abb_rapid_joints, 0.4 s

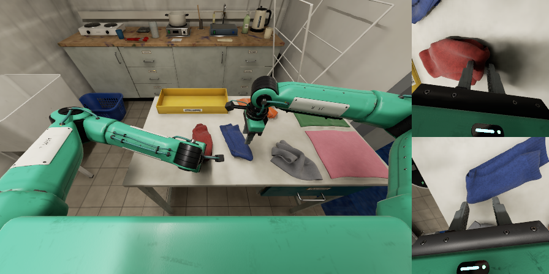R joints 88 46 -89 121 -92 90 -13, 481 -169 985, 1 0 -100, 100 -3 1, 44. L joints 76 26 -102 131 38 -86 2, 440 20 888, 48 -15 -87, -83 25 -50, 26. Torso joints 642. Base. Head 0 52. Camera 131 -1 1426, 62 0 -79, 0 -100 0
T_ROB_R: MoveAbsJ [88.4,45.7,-89.3,121.4,-92.0,89.9,-12.6], vmax, fine, tool0;
T_ROB_R: g_MoveTo 44.2;
T_ROB_L: MoveAbsJ [75.9,26.2,-101.6,130.8,38.4,-85.8,2.4], vmax, fine, tool0;
T_ROB_L: g_MoveTo 25.6;
Set_torso [641.9];
Set_base [0.0,0.0,0.0];
Set_head [-0.1,51.6];

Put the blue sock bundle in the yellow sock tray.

T_ROB_L: MoveAbsJ [77.5,26.3,-98.6,133.8,45.0,-88.9,3.1], vmax, fine, tool0;
Set_base [0.0,0.2,0.0];
Set_head [0.0,51.6];
